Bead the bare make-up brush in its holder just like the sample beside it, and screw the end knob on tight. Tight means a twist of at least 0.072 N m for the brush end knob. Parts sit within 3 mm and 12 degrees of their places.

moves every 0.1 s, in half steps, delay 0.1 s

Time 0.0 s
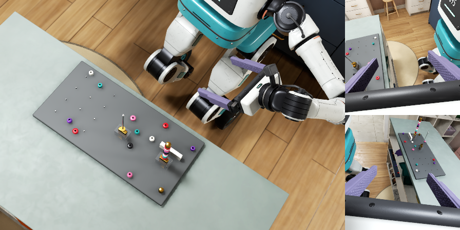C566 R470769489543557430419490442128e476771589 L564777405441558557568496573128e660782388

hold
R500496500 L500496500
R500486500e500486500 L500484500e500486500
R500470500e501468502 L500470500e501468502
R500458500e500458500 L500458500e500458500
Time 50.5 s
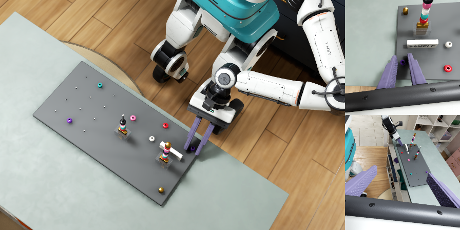C566 R470737489543557430419490442128e476740589 L553826367473580446410500544026e639749380

hold
hold
L500500500500498500473
hold
L500500500500500500500
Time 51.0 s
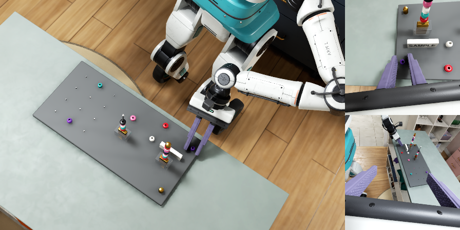C566 R470737489543557430419490442128e476740589 L553827367474580446410500543026e639750380

hold
hold
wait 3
L500486500
L497470500
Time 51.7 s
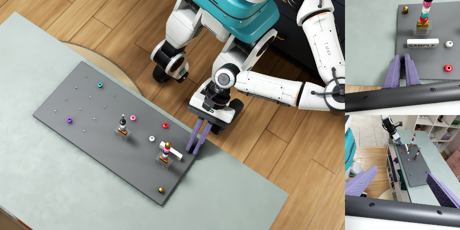C566 R470737489543557430419490442128e476740589 L553827367474580446410500544012e639750380

L486450505500504500500
L474436509500508500500
L453432514500512500500
Re500502500 L437436522502516499500e457468492
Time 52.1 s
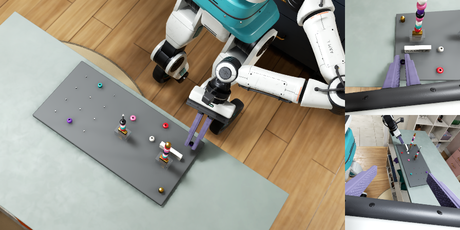C566 R470737489543557430419490442128e476740589 L550816368472579446411500546012e639746379

L426440524500520500500e450466492
L422440525500522500500
L420444526500522500500
L418446527500522500500
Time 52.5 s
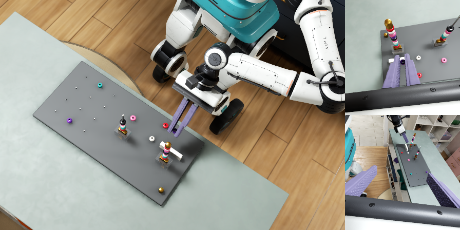C566 R470737489543557430419490442128e476740589 L535802373465580451419500558012e628740378

L417446526500520503500
L419448525500520503500
L419454522500520500500e444472508
L423464517500516500500
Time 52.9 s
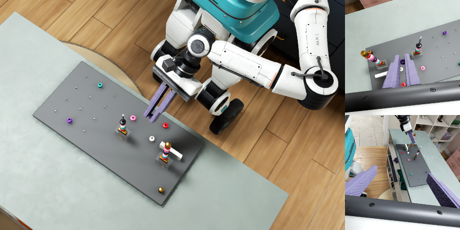C566 R470737489543557430419490442128e476740589 L517791378457580457429500570012e615735378

L441478508498510501500
L464492502
L482498499501502502500
hold
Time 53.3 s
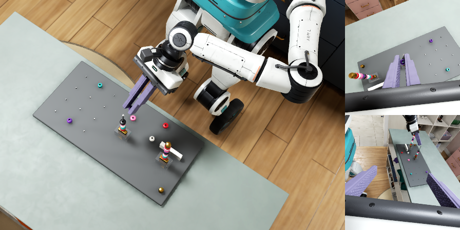C566 R470737489543557430419490442128e475740589 L504785380454580460435501576012e605732380

hold
hold
L492500493
L486500488
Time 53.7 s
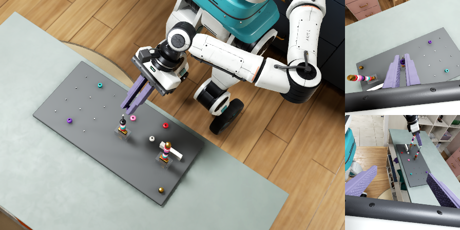C566 R470737489543557430419490442128e475740589 L503785380454580461435500576012e605732380

L483502487
L487504489
L492506493
L498506497498500501500
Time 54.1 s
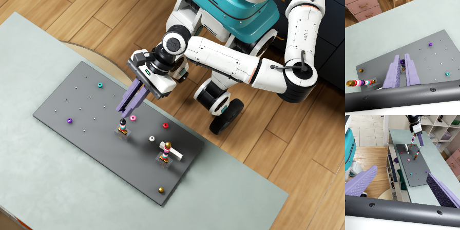C566 R470737489543557430419490442128e475740589 L500786377454580461435500576012e602732380

L499506498
L500508500
L500512500
L500518500
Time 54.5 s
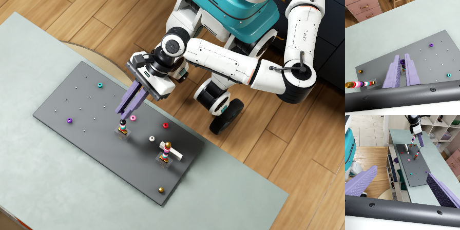C566 R470737489543557430419490442128e475740589 L499787377454579461435500576012e602733380

L500526500
L500534500
L500536500
L500536500
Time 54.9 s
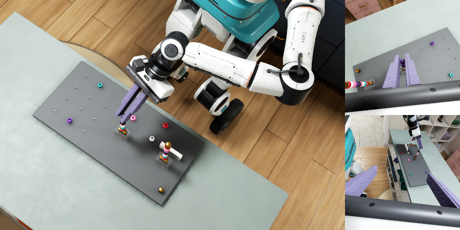C566 R470737489543557430419490442128e475740589 L499793377454580461435500576012e602736380

L500530500
L500520500500500500518
hold
hold
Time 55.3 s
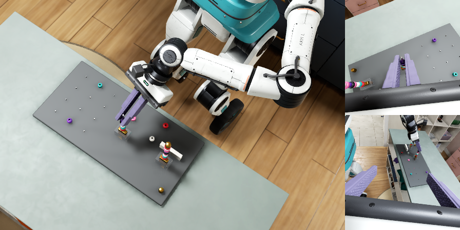C566 R470737489543557430419490442128e475740589 L499799377454580461435500576012e602739380

hold
hold
L500500500
hold
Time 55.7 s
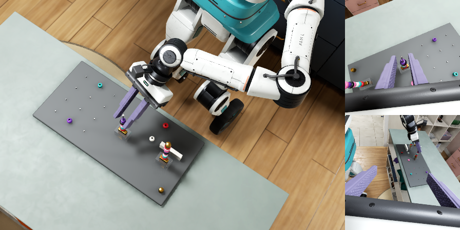C566 R470737489543557430419490442128e475740589 L499800377454580461435500576030e602739380

hold
L508498507
L519494516
L529494526500502500500e519488496
L536500536500504500500
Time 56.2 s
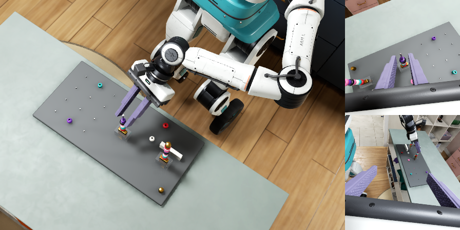C566 R470737489543557430419490442128e475740589 L501799379454579461435500576030e603739380

L530512535500506500500
L521530529500510500500
L510552530498516501500
L504568529497520502500
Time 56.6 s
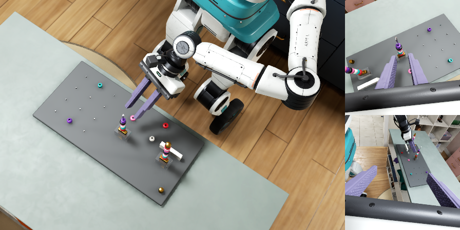C566 R470737489543557430419490442128e476740589 L508802386451579463439500580030e608740379

L498572524500520503500
L493566515500514503500e503530500
L494550505
L493532500500502500500
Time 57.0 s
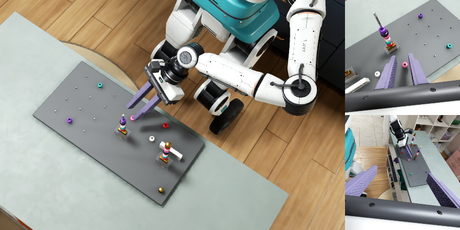C566 R470737489543557430419490442128e476740589 L507817391445578469450500587030e609747378

L494516499
hold
hold
hold
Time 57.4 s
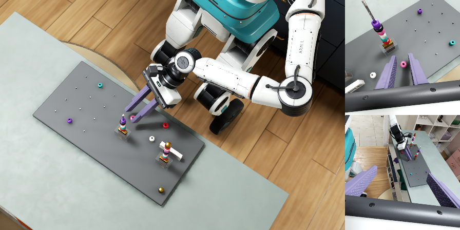C566 R470737489543557430419490442128e475740589 L506821391445578469451500587030e608750379

L502506499
L502516499
L500522500
L498520501
L500516500
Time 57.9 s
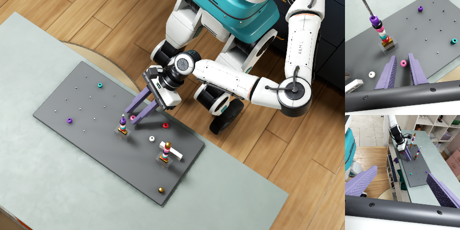C566 R470737489543557430419490442128e475740589 L506824391445578469451500587030e608752379

L502510499
L500506500
L500502500
hold
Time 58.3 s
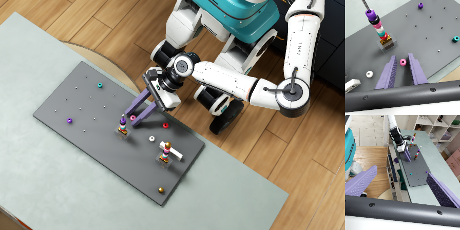C566 R470737489543557430419490442128e475740589 L506826391445578469451500587030e608753379

L500500500500500500477
hold
hold
hold
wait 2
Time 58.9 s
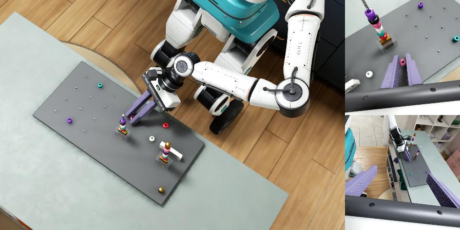C566 R470737489543557430419490442128e475740589 L506827391445578469451500587017e608753379

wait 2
L502484499
L502466499
L500442497e506466495
L498418494e506450495
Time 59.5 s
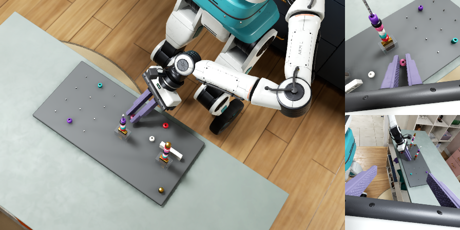C566 R470737489543557430419490442128e475740589 L506823391445578469451500587016e609751379

L499406488500498500500e508446494
L501402484500494500500e509448499
L500402480500494500500e510448500
L498408477500496500500
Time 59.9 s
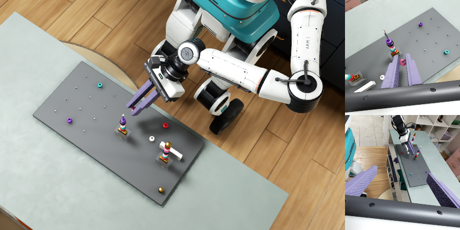C566 R470737489543557430419490442128e476739589 L506803388445577468449500586016e611740378

L494426475500496500500
L490448473500496500500
L486472473
L486490478
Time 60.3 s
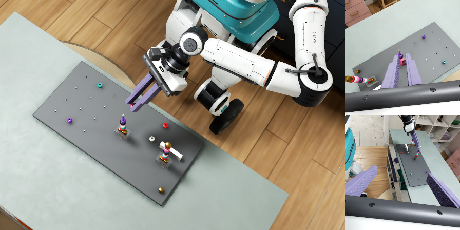C566 R470737489543557430419490442128e476740589 L505787383446577467447500585016e612733379

L491498487
hold
hold
hold
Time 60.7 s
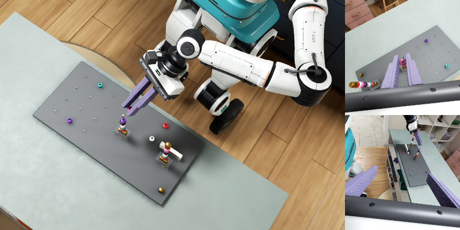C566 R470737489543557430419490442128e475740589 L503785380446577466447500585016e611732379

L491500494
L480498490
L480500490
L484504492
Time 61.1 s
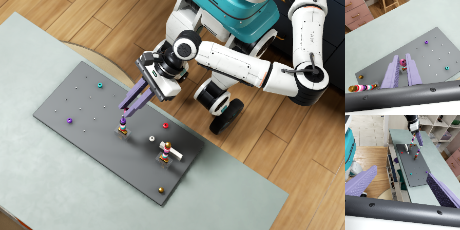C566 R470737489543557430419490442128e475740589 L501785378446577467447500585016e609733379

L490506493
L495506496
L499506498
L500508500
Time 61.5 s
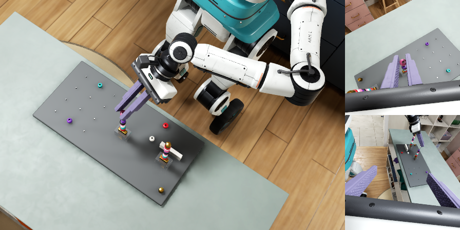C566 R470737489543557430419490442128e475740589 L499787377446577466447500585016e607733379

L500510500
L500514500
L500520500
L500526500
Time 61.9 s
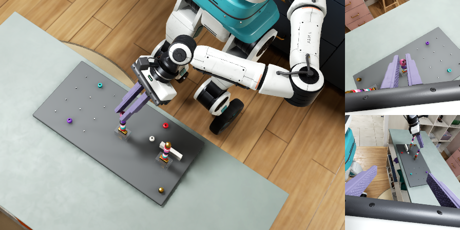C566 R470737489543557430419490442128e475740589 L499789377446577466447500585016e607734379

L500528500
L500526500
L500522500e496504501
L500514500500500500515
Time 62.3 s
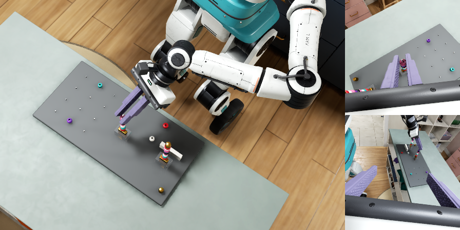C566 R470737489543557430419490442128e475740589 L499795377446577466447500585016e607737379

L500506500500500500513
hold
hold
hold
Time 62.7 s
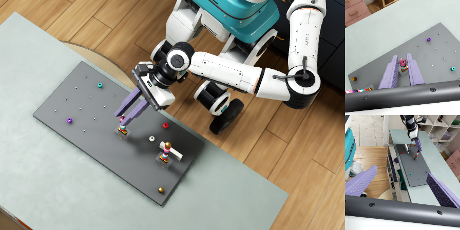C566 R470737489543557430419490442128e476740589 L499797377446577466447500585030e607738379

hold
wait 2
L512496506
L527494513500498500500
L542496517500496500500
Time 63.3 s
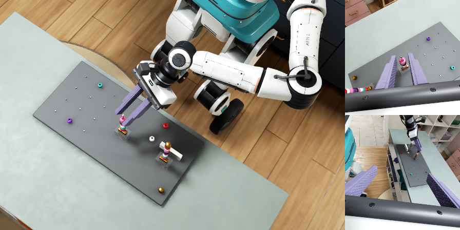C566 R470737489543557430419490442128e476740589 L501796378446577466446500584029e608737379

L551504519500492500500
L553520508500486500500
L551540492500480497500
L550560481500472497500e510522497
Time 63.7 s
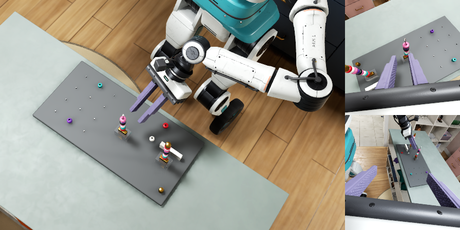C566 R470737489543557430419490442128e476740589 L512799381449577462440500580029e614738378

L551572475502468499500e506526498
L541574475500472500500
L525570477500480500500
L510554483500490500500
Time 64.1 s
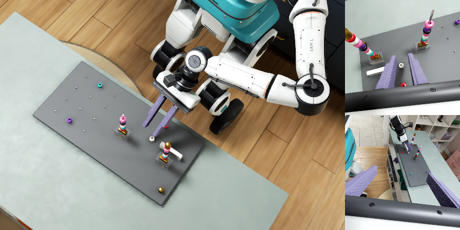C566 R470737489543557430419490442128e475740589 L521814376459578452424500565029e616744378

L500538490
L498518497
hold
L500500500
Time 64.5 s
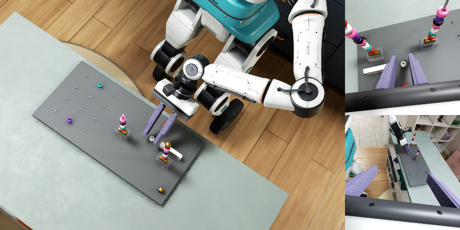C566 R470737489543557430419490442128e475740589 L522821374460578451423500563029e616749378

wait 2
L500508500
L500516500
L500520500
L500520500
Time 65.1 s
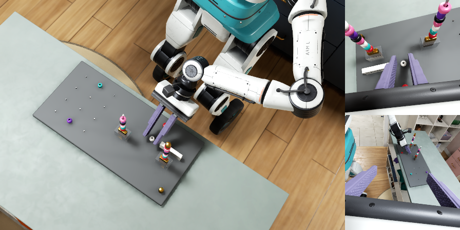C566 R470737489543557430419490442128e475740589 L522823374460578451423500563029e615750378

L500518500
L500512500
hold
hold
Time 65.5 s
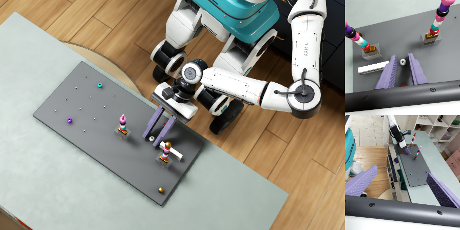C566 R470737489543557430419490442128e475740589 L522826374460578451423500563029e615752378

L500500500500498500470
hold
hold
hold
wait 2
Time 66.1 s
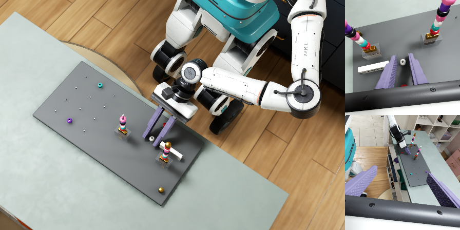C566 R470737489543557430419490442128e475740589 L522826374460578451422500563029e615752378

hold
hold
hold
hold
L500486500
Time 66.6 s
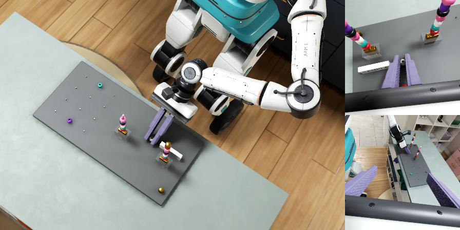C566 R470737489543557430419490442128e475740589 L522826374460578451422500563014e615752378

L498466501500502500500e505476496
L495440504500504500500e506460495
L488418507502508499500
L477406512502512499500
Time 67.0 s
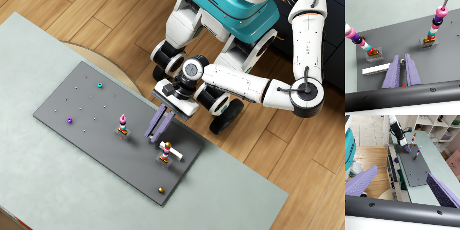C566 R470737489543557430419490442128e475740589 L521819374459577452423500564014e615748378

L467404519500518500500
L461406521499522498500
L458410521500522500500e488456504
L456426517500518500500e484458505
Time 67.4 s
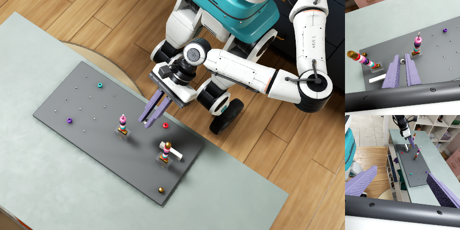C566 R470737489543557430419490442128e475740589 L515798377454578457432500573014e615738378

L457446512500514500500
L462470506500508500500
L468488501
L482496499500502503500
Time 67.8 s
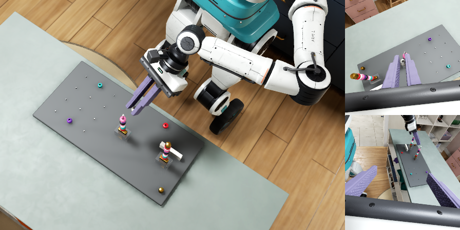C566 R470737489543557430419490442128e476740589 L506786380450578463440500580014e609732379

hold
hold
hold
L491500494
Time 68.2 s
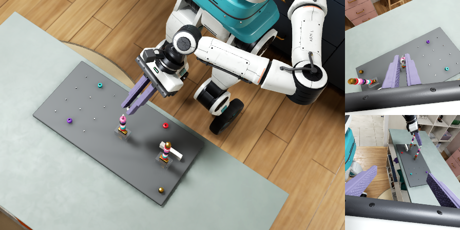C566 R470737489543557430419490442128e476740589 L503785380449578463441500581014e608732379

L483500487
L482502486
L485504489
L491504494
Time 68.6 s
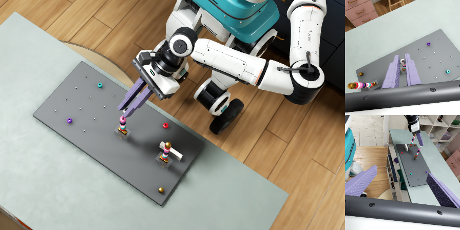C566 R470737489543557430419490442128e476740589 L500785378449578463441500581014e606732380

L496506498
L499508498
L499508498
L500510500
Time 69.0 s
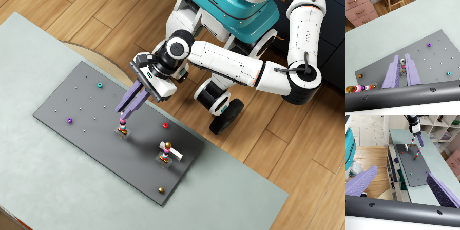C566 R470737489543557430419490442128e476740589 L499787377449578463441500581014e605733380

L500516500
L500524500
L500528500
L500524500
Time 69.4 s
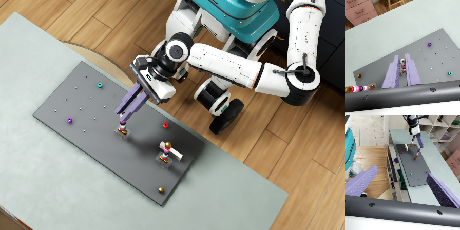C566 R470737489543557430419490442128e476740589 L499789377449578463441500581014e605735379

L500518500500500500516
hold
L500502500
hold
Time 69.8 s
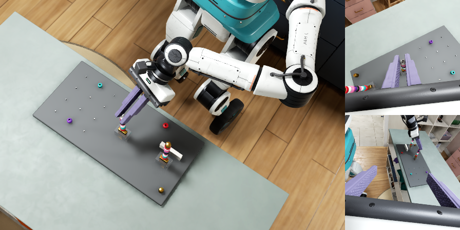C566 R470737489543557430419490442128e476740589 L499794377449578463441500581016e605737379

hold
hold
L510498507
L523496515
L538496522
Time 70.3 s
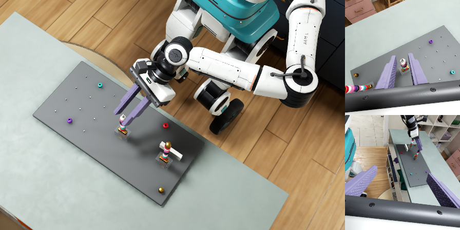C566 R470737489543557430419490442128e476740589 L500794378449578463441500581030e606737379

L553502528e538492494
L562516527500498497500
L564532520500498497504
L568550512
